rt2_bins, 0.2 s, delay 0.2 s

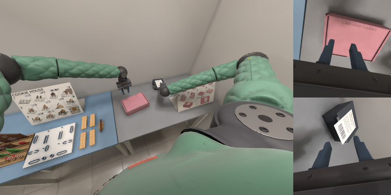R 679 -514 134, 72 -38 -57, 50 -27 82, 50. L 725 -168 195, 0 0 -100, -2 -100 0, 35. Base. Head -29 50. Camera 133 -45 828, 55 -31 -77, -49 -87 0

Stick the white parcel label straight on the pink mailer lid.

0 134 124 116 119 111 128 165 128 128 128 128 128 128 174 128 128 128 128 128
